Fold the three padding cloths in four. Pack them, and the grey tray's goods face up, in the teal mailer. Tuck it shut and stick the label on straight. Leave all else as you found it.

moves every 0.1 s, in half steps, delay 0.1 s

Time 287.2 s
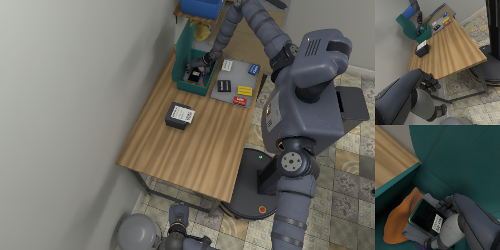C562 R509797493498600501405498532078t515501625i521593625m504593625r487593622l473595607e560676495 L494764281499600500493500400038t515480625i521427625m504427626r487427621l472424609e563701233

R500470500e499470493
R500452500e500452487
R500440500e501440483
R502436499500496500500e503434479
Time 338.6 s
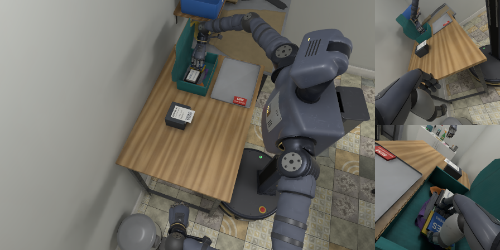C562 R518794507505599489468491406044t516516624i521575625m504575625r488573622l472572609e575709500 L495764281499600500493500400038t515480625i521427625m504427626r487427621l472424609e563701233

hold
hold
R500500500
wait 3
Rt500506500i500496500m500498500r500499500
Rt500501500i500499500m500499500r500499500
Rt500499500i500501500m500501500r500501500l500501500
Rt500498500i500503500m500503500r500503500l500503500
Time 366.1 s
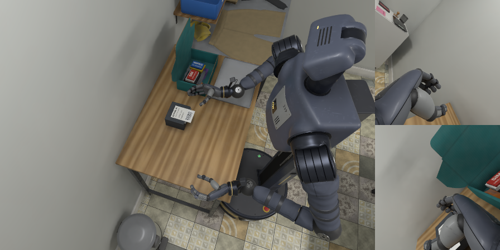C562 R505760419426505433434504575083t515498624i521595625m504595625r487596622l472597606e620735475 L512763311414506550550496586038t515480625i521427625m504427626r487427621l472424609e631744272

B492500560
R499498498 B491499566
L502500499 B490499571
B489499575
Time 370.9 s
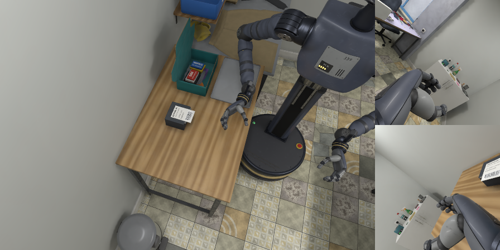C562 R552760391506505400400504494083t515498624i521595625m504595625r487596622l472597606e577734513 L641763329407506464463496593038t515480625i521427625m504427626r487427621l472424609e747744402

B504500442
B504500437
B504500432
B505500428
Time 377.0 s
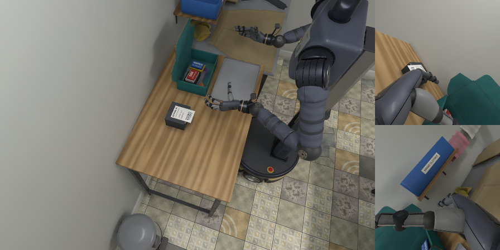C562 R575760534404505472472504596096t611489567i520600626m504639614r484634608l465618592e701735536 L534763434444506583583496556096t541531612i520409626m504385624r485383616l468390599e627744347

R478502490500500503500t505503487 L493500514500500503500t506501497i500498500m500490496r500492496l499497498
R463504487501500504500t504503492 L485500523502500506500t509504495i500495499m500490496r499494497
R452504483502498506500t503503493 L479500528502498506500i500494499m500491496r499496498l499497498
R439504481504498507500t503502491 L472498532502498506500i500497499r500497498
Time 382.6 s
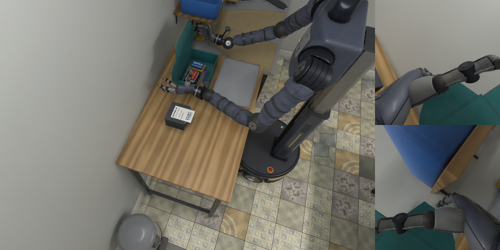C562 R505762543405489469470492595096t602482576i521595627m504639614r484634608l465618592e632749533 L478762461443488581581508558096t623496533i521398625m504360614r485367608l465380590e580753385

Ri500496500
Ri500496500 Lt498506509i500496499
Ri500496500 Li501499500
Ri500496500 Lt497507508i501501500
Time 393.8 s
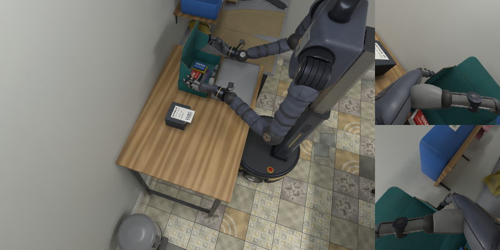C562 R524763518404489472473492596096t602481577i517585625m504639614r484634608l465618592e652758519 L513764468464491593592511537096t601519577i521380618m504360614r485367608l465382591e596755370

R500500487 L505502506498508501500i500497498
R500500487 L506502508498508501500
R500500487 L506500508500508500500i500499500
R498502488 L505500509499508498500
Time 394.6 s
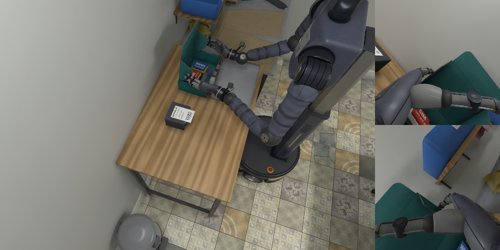C562 R524763515404489472473492596096t602481577i517585625m504639614r484634608l465618592e652758516 L516764470470491595595511530096t601519577i522374613m504360614r485367608l465382591e593754368

Li500499499
hold
Li500498499
hold
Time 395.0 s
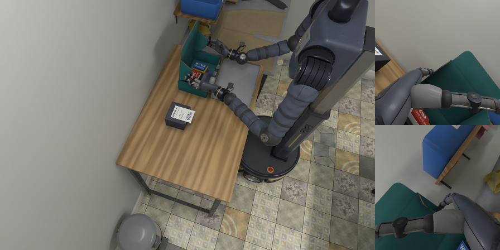C562 R524763515404489472473492596096t602481577i517585625m504639614r484634608l465618592e652758516 L516764470471492595595511530096t601519577i522373613m504360614r485367608l465382591e593754368

Li500498498
Li500499499
Li500499499
Li500499499
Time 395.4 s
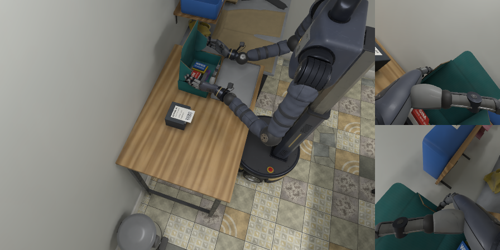C562 R524763515404489472473492596096t602481577i517585625m504639614r484634608l465618592e652758516 L516765470471492595595511530096t601519577i522369609m504360614r485367608l465382591e593754368

L500500500i501505504
Li501504503
hold
hold
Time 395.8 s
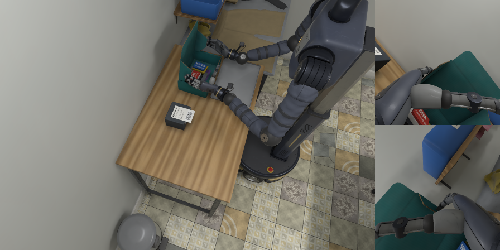C562 R524763515404489472473492596096t602481577i517584625m504639614r484634608l465618592e652758516 L516765470471492595595511530096t601519577i523370610m504360614r485367608l465382591e593754368

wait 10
L500498500
L497498500
L495498497
L492498496
L493498498
L493498498
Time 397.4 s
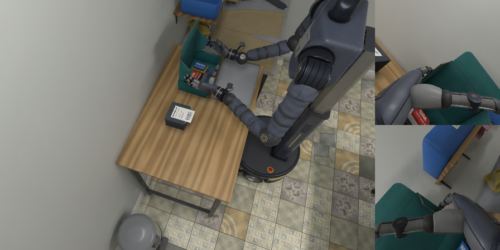C562 R524763515404489472473492596096t602481577i517584625m504639614r484634608l465618592e651758516 L514764470471492595595511530096t601519577i523371611m504360614r485367608l465382591e592753368

L493498498
L496498498
Li500502502
hold
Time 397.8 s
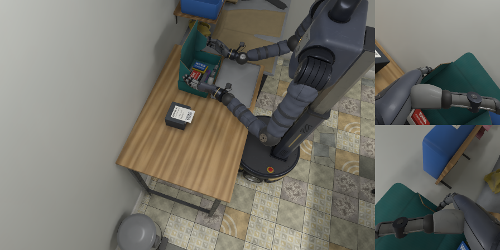C562 R524763515404489472473492596096t602481577i517584625m504639614r484634608l465618592e651758516 L513764469471492595595511530096t601519577i523371611m504360614r485367608l465382591e591753368

hold
hold
Li501502501
Li500510506
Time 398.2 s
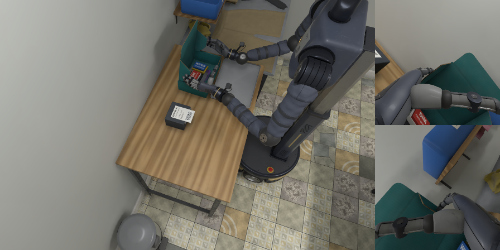C562 R524763515404489472473492596096t602481577i517584625m504639614r484634608l465618592e651758516 L513764469471492595595511530096t601519577i523373613m504360614r485367608l465382591e592753368

Li499509506
hold
hold
hold
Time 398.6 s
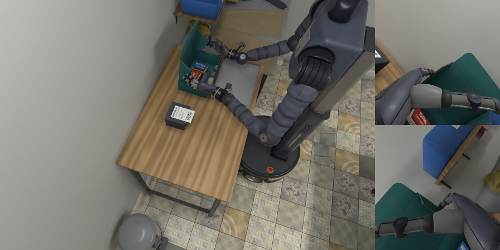C562 R524763515404489472473492596096t602481577i517584625m504639614r484634608l465618592e652758516 L513764469471491595595511530096t601519577i522379617m504360614r485367608l465382591e592753368

hold
hold
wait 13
Li501499499m500509506r498491493l497496495
Li501496497
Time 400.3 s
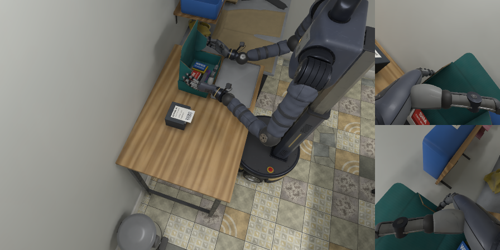C562 R524763515404489472473492596096t602481577i517584625m504639614r484634608l465618592e651758516 L513764469471492595595511530096t601519577i523379617m504360614r484366607l465382591e592753368

Li502495496m500508504r498492492l497496495
Lm500505502r499496495
Li501495496m500504501
Li500495496m500504501
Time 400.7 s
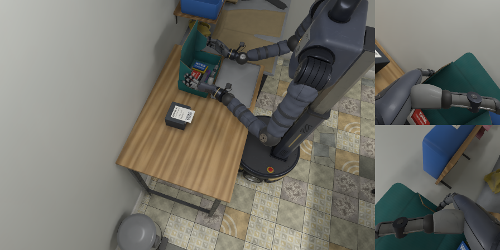C562 R524763515404489472473492596096t602481577i517584625m504639614r484634608l465618592e652758516 L513764469471492595595511530096t601519577i524376615m504372620r482356598l462377585e592753368

Li499495496m500503501
Li499495496m500503501
Li499495496m501505501
Li499496497m501507502
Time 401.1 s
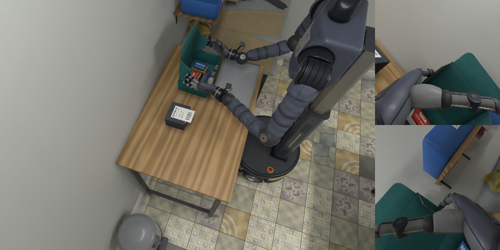C562 R524763515404489472473492596096t602481577i517584625m504639614r484634608l465618592e652758516 L513764469471492595595511530096t601519577i522374613m504374620r482355597l462377585e592753368

Li500501501m501508503
Li501504502m501508503
Li501505503m501507504
Lm501505504
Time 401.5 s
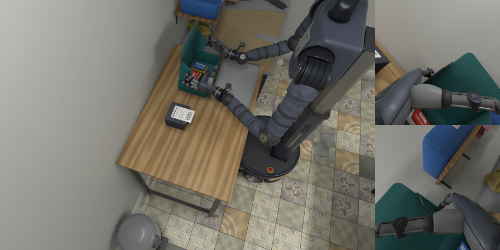C562 R524763515404489472473492596096t602481577i517584625m504639614r484634608l465618592e652758516 L513764469471492595595511530096t601519577i523378616m504377622r482355597l462377585e592753368

L503500503m501503503
L505500506m500500501
L511500509m500498499
L513500512m499497497
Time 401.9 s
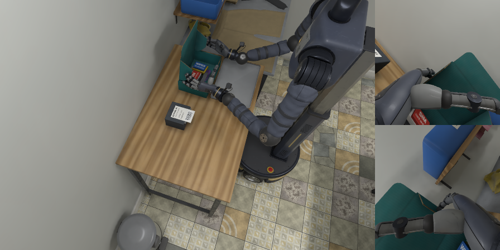C562 R524763515404489472473492596096t602481577i517584625m504639614r484634608l465618592e651758516 L514764470471492595595511530096t601519577i523378616m504373621r482355597l462377585e592754368

L513500512m499498497
L513500512i500504503m499499498
L516502513m499503500
L516502513m500507503
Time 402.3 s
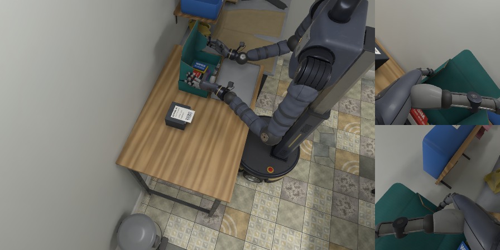C562 R524763515404489472473492596096t602481577i517583625m504639614r484634608l465618592e652758516 L517764473471491595595511530096t601519577i523378616m503373619r482355597l462377585e594755370

L512502511i500507504m500510505
L509500508m501507505
Li500503501m502505504
Li500498499m502504504
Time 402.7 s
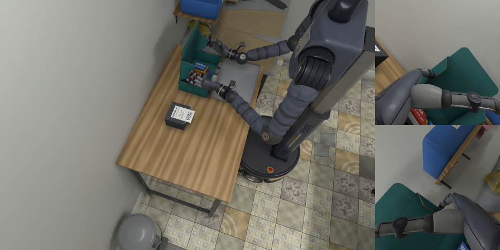C562 R524763515404489472473492596096t602481577i517583625m504639614r484634608l465618592e652758516 L519765474471492595595511530096t601519577i523384619m504376623r482355597l462377585e595755371

L501500502i500493496m502502502
Li500495497m501501500
L501500502498502501500m500499498
R502500499 Li500501500m499495495
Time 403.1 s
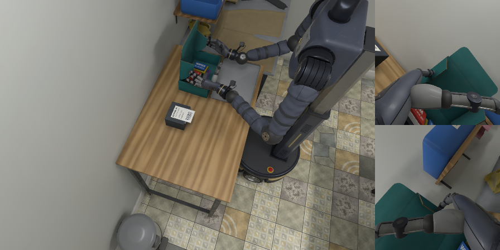C562 R524763515405489472473492596096t602481577i517583625m504639614r484634608l465618592e651758516 L519765474471492595595511530096t601519577i523380617m505375622r482355597l462377585e595755371

R503502497 L502500499i500498499
R505504496500500497500 L503502497499500498500i500495497m498498497
R506506495502500496500 L506504498497502497500i500495497m499502501
R508506494502500496500 L506506498495502497500i500495496m500503502
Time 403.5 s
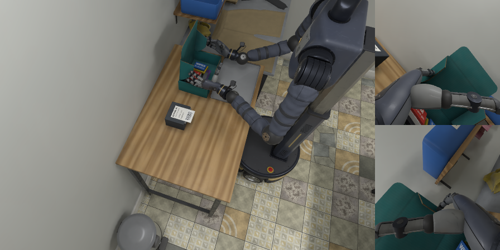C562 R524764515404491472473492596096t602481577i517583625m504639614r484634608l465618592e652758516 L520765474472493596595511529096t601519577i523376615m503371618r482355597l462377585e596755370

R508508494502500496500 L507506496495502497500i500496497m501505505
R508508494500500494500 L509506498496502495500i501500500e508500494
R508508494500500494500 L507506496496500495500i500501501m501506505e508500494
R508508494500500494500 L507508499495500497500i500503502m500510505
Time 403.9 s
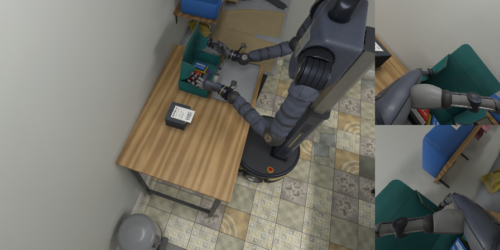C562 R526766513404495473473493596096t602481577i517583625m504639614r484634608l465618592e655759514 L521767473472498596595509528096t601519577i523377615m505373622r482355597l462377585e598755369

R507508496500500494500 L507506499495500497500m499511504
R507508496500500494500 L507506499496500495500m497506502
R507508496500500494500i499497500e509500498 L507508499495500494500m497501499
R507508496500500494500i499496500e507500499 L504508499m497497496
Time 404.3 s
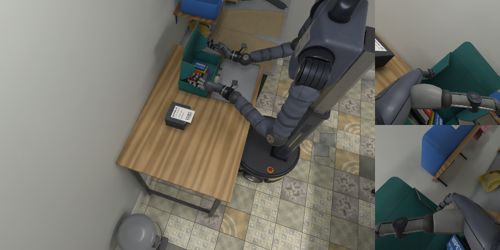C562 R528768512404499473473493596096t602481577i517582625m504639614r484634608l465618592e657759513 L523769472472502596596507528096t601519577i523378616m503380624r482355597l462377585e601756369

R506508498500500494500i499495500 L504504499496500498500m500495496
R503506497 L504506499496500498500m502496498
R502504499500500497500 L502504499497500497500m502498500
hold
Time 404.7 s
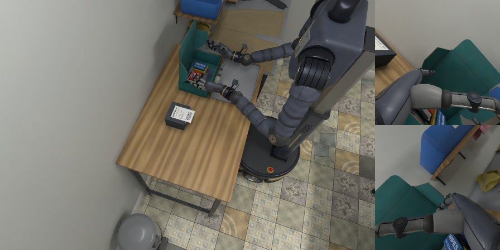C562 R529769512404502473473494596096t602481577i516577625m504639614r484634608l465618592e658759512 L523770472472505596596506528096t601519577i523378617m504375620r482355597l462377585e603756369

hold
Lm500500501
hold
L502500499
R508498506 L499498493
R513496515498500501500 L496496483501500502500
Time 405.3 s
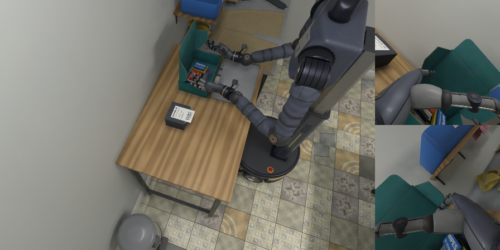C562 R529769512404502473473494596096t602481577i516577625m504639614r484634608l465618592e659759512 L523770472472505596596506528096t601519577i523378617m504375621r482355597l462377585e604756369

R518492524497502505500 L494492471503502503500
R520490533497502505500 L493488464503502503500
R517488538497500505500 L492486460504500502500
R512484539495500507500 L490484461504500502500
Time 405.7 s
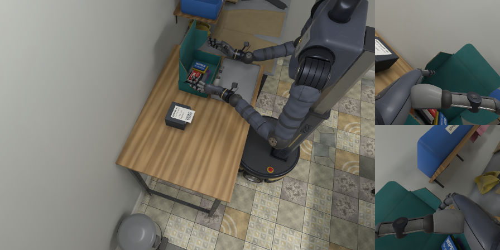C562 R533767519404498473473495596096t602481577i516577625m504639614r484634608l465618592e662758517 L522767464472503596596507528096t601519577i523378617m504375621r482355597l462377585e601753362

R508482543497500505500 L487484463504500505500
R503482544500500506500 L482482466502500506500
R492482541501502507500 L475482471502500506500
R483484533501502507500 L470482481504500507500
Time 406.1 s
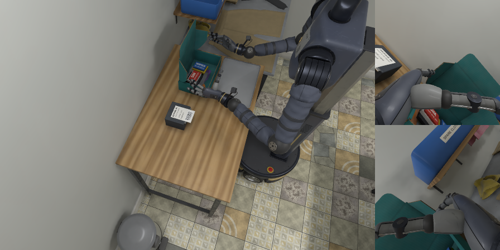C562 R534763528404493474474495596096t602481577i516577625m504639614r484634608l465618592e663756523 L518763457472500596596510528096t601519577i523378617m504375621r482355597l462377585e598749355

R473488518501500504500 L472488498
R464494504 L473490512
R465496493 L478492521
R470498489 L484496521
